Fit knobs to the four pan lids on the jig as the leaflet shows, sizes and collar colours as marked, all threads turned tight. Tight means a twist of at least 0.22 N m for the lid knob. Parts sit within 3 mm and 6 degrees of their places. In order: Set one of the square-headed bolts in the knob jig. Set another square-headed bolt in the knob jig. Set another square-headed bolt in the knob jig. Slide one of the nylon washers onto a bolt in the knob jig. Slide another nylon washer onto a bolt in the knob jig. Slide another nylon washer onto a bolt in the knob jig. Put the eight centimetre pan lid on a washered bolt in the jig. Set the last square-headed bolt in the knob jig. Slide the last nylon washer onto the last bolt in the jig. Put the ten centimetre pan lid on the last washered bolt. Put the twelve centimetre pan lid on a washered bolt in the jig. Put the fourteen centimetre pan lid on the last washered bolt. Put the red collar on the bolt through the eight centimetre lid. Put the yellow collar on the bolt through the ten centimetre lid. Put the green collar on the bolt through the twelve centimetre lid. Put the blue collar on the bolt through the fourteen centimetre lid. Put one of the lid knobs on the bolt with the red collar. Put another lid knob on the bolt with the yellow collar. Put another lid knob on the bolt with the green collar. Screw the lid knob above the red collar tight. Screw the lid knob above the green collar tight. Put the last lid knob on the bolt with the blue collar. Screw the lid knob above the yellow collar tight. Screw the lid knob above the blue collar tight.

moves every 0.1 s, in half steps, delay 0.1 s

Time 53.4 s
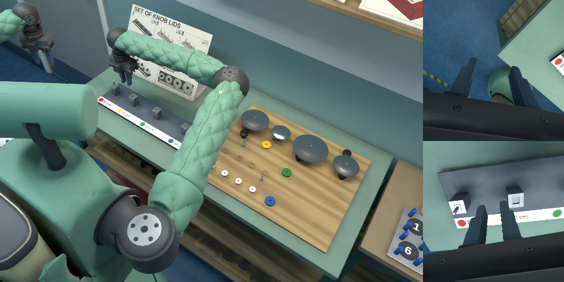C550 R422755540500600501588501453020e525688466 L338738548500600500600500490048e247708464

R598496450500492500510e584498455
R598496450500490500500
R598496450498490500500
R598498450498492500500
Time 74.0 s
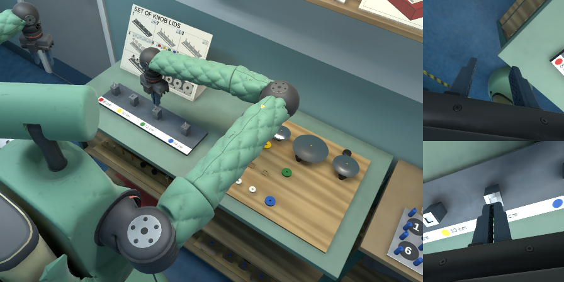C550 R453758515500600500578500437004e557683446 L338738548500600500600500490048e247709463

R500504496
R500502498
R500500498
hold
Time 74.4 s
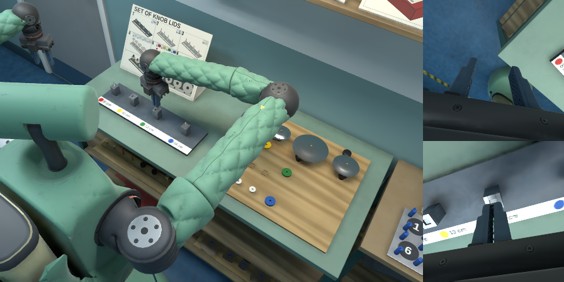C550 R453760515500600500578500437004e557684446 L338738547500600500600500490048e247709463

hold
hold
R500502496
R500508496
R502510498
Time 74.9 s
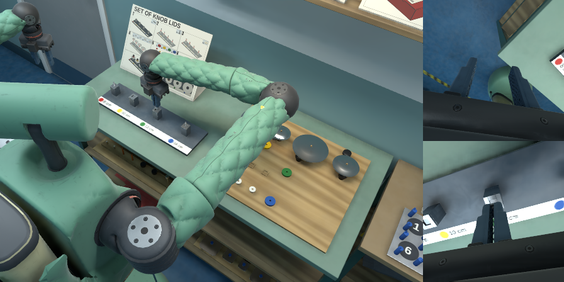C550 R453760515500600500578500437004e557684446 L338738548500600500600500490048e247709463

R502508498
R500506498
R500506496
R500506496
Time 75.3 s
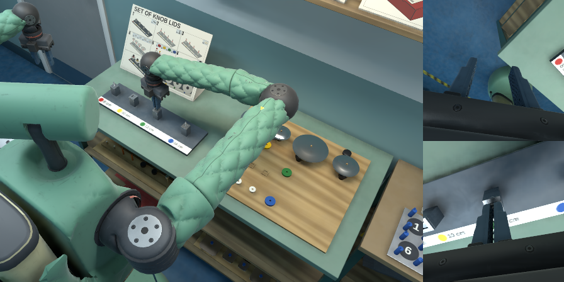C550 R453763515500600500578500437004e557686446 L338738548500600500600500490048e247709463

R500504498
hold
hold
R500500498500500500516
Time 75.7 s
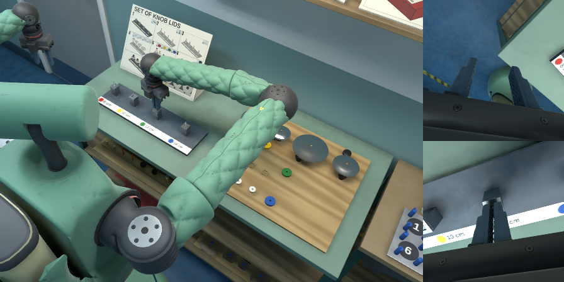C550 R453764515500600500578500437004e557686446 L338738547500600500600500490048e247709463

hold
hold
hold
hold
hold
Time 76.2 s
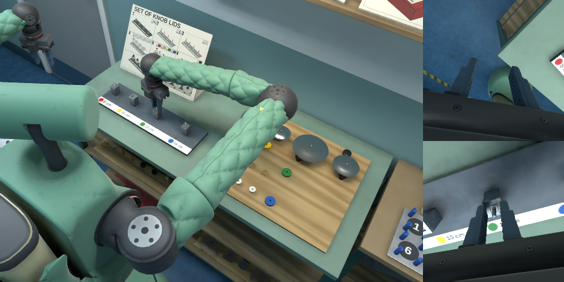C550 R453764515500600500578500437020e557687446 L338738548500600500600500490048e247709463

hold
R500496496
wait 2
R500478498
R504460494
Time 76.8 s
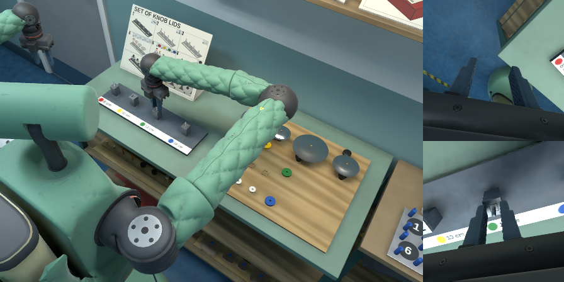C550 R453764515500600500578500437020e557687446 L338738548500600500600500490048e247709463

R518458479e509478489
R531468460e528480472
R549476442e548490456
R562484431500498500518e557494444
